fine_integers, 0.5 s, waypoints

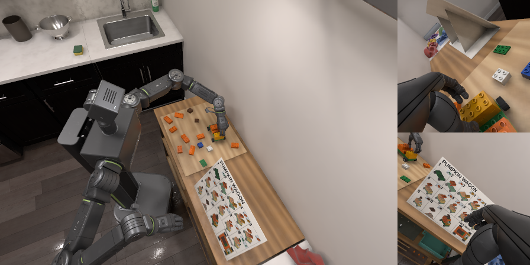R 360 -339 1152, 0 0 -100, 91 42 0, 81, tips 13 -10 103, 18 89 104, 3 90 105, -11 90 102, -24 88 86. L 565 283 921, 2 -2 -100, -39 92 -2, 38, tips 12 -13 104, 19 -64 105, 4 -65 104, -9 -36 48, -19 -35 44. Base. Camera 480 -497 2068, -4 55 -83, 99 10 2
35955,-33898,115211,-16870,-26471,-50,8060,1260,-1040,10328,1774,8902,10426,331,8963,10528,-1054,8991,10218,-2366,8784,8576,56524,28349,92098,-6226,30646,-300,3836,1203,-1343,10414,1904,-6419,10515,428,-6459,10424,-863,-3567,4798,-1862,-3491,4370,0,0,0

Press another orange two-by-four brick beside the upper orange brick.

35978,-33847,115183,-16872,-26472,-42,8060,1252,-1034,10329,1776,8898,10428,329,8961,10529,-1056,8989,10218,-2367,8783,8577,59789,42592,88159,-10325,29698,19,7627,1300,510,10447,2009,-8333,10562,492,-8394,10528,-856,-3413,5496,-1762,-3320,4798,-9,-14,-2
